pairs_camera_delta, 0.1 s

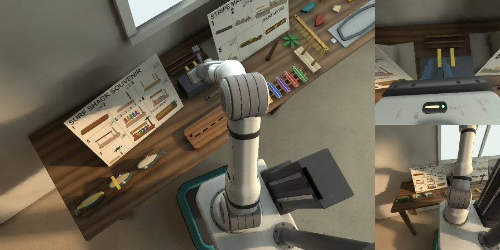R 20 -231 1173, -33 -20 92, 79 -59 16, 21. Base. Camera 1184, -1 -30 -96

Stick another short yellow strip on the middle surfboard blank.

position x=+3 y=-6 z=+3 rotation rx=+0.0 ry=+0.1 rz=+2.1 | base forward=+0 left=+0 turn_left=+0.0
